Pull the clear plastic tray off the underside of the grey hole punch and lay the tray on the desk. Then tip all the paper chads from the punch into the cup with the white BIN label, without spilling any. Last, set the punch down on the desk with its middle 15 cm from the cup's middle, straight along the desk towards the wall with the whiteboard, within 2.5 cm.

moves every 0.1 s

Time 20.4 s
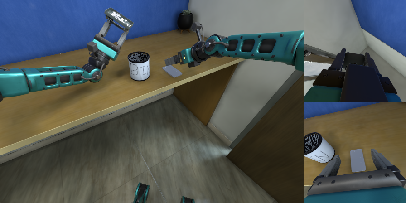C545 R528572390456556570585500553094e580518288 L469539394550440563415450519058e402545304

R508473486 L501511499502499508500
R507479489 L501513500502499509500
R506484491 L501515499502498511500
R503491495 L501514499503498514500
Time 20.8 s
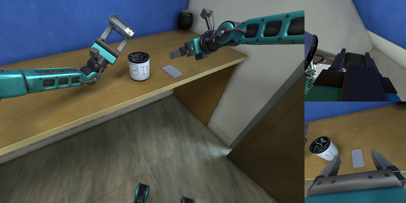C545 R531563385456557570585500553094e585508284 L469545394557446562423438515058e401545304

L502513498503498517500
L502511498503497518500
L503508497503497518500
L504505498503498518500
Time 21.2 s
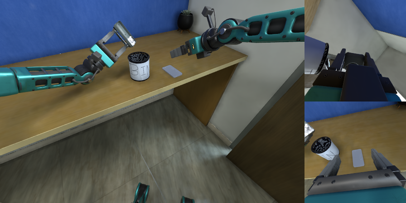C545 R531562385456557570584500554094e585507283 L470550393567459562442419509058e398542302

L505503498503498518500
L505502498502497518500
L505501498502497519500
L505500498502498519500
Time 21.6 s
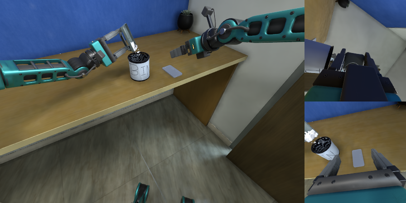C545 R531562385456557570584500554094e585507283 L472551392574477564467406504058e394538300

L506500498502498518500
L507499498502498518500
L508498498502498518500
L507497498501497518500
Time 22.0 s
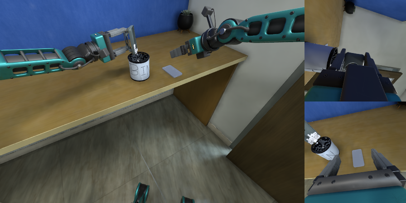C545 R531562385456557570584500554094e585507284 L475551392575497566495400500058e392533298

L507496498501497518500
L508495498501498518500
L508496499501498518500
L509496499501498519500
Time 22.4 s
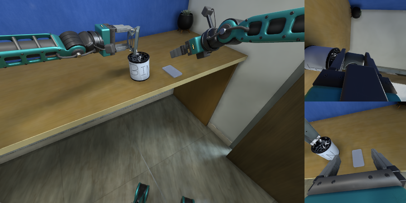C545 R531562385456557570584500554094e585507284 L478550391571516569523403499058e392528298

L509497499501497519500e506487506
L509497499500497518500e508491507
L509499499500498518500
L510499499500498519500
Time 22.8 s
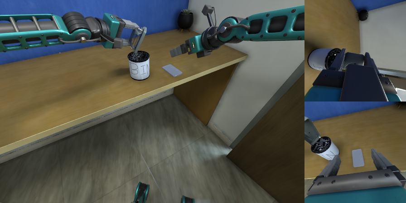C545 R531561385456557570584500554094e585507283 L482547391560535572550414500058e395521301

L510499500500497518500
L509501500499497518500
L508501500499497517500
L505500500500498511500
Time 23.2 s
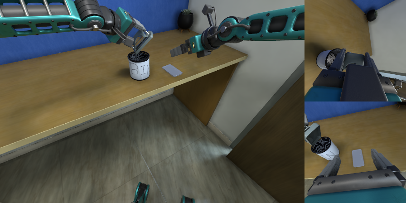C545 R531561385456557570584500554094e585507283 L486548390545550574572431503058e402515306

hold
hold
hold
L493498496500499503500
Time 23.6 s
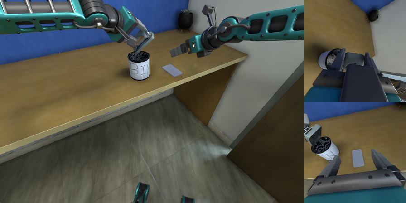C545 R531561385456557570584500554094e585507283 L487548391543552574574433503058e403514307

L485496492500497506500
L479495489499496509500
L475497486499495511500
L470499484499493513500
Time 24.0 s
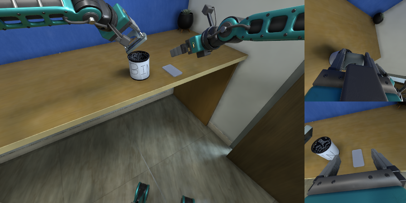C545 R531561385456557570584500554094e585507283 L478546386532557576582443508058e399512303

L467501482498492515500
L467505483497492516500
L469510484497491516500
L472516485497491516500
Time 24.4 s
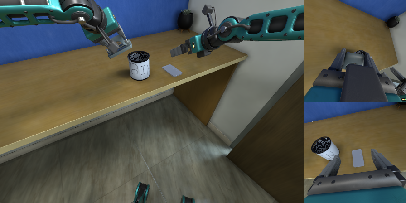C545 R531561385456557570584500554094e585507283 L464549378508564576591464520058e396511300

L475520486496492515500
L479525489496492515500e506498506
L483529491496492515500e513497511
L488534493495493515500
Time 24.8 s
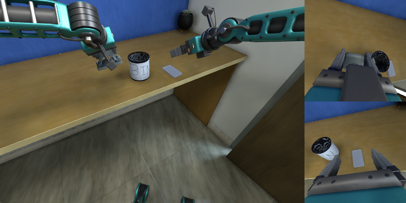C545 R531561385456556570584500554094e585507283 L455560373484567572593487533058e398511302

L491536495495494512500
L494534497497496507500
L497531498
L499526499
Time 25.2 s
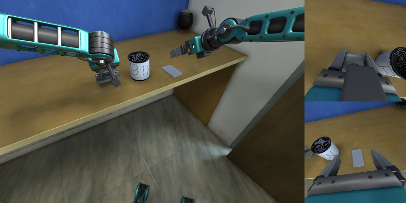C545 R531561385456557570584500554094e585507283 L452575372471568567592500539058e403514307

L500521499
L501515500
L500510500
L500505500
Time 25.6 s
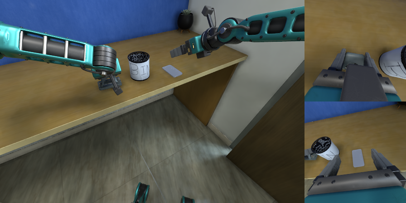C545 R531561385456557570584500554094e585507283 L452582372471568567592500539058e404518308

hold
hold
hold
L500499500500500500520
hold
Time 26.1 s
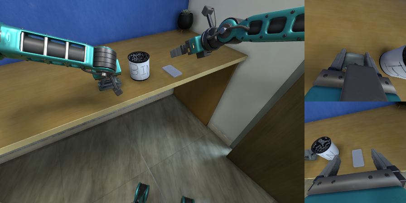C545 R531561385456557570584500554094e585507283 L452583372471568567592500539059e404518308

hold
hold
hold
hold
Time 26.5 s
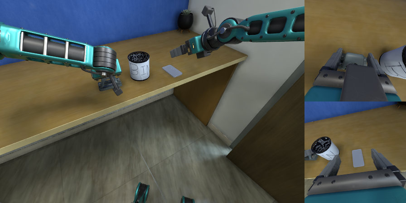C545 R531561385456557570584500554094e585507283 L452582372471568567592500539078e404518308

L501497497
L503491494
L504483491501500500516
L505477489
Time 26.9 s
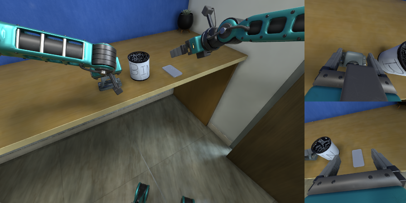C545 R531561385456557570584500554094e585507283 L453579369471568568592500539078e404516307

L505471488
L504467489e498484495
L504466490
L504468492
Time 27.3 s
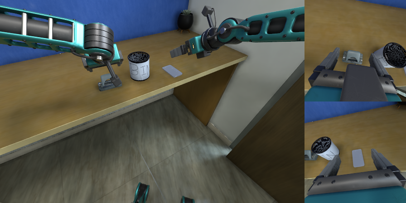C545 R531561385456557570584500554094e585507283 L455565364472568568592500539094e402510305

L502473494
L501478496
L501485498
hold
